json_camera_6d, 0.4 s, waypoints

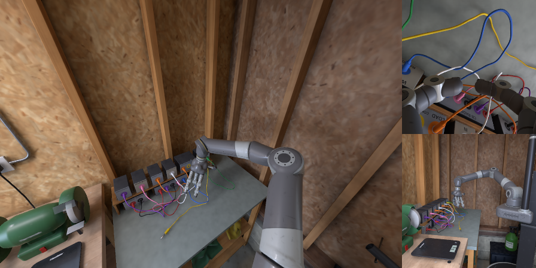R -23 298 877, -13 86 49, -32 43 -84, 16, tips 0 -21 158, 30 122 159, 0 18 160, -30 125 156. Base. Camera 847, 0 -87 -49
{"arm": {"position": [-0.023, 0.298, 0.877], "rotation": [0.939, 0.270, -0.214, -0.317, 0.435, -0.843], "gripper": 0.016, "thumb": [0.000, -0.021, 0.158], "index": [0.030, 0.122, 0.159], "middle": [0.000, 0.018, 0.160], "ring": [-0.030, 0.125, 0.156]}, "base": [0.000, 0.000, 0.000]}

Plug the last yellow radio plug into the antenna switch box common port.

{"arm": {"position": [-0.073, 0.371, 0.801], "rotation": [0.990, 0.040, 0.138, 0.107, 0.429, -0.897], "gripper": 0.015, "thumb": [0.000, -0.021, 0.158], "index": [0.030, 0.126, 0.156], "middle": [0.000, 0.018, 0.160], "ring": [-0.030, 0.125, 0.157]}, "base": [0.000, 0.000, 0.000]}
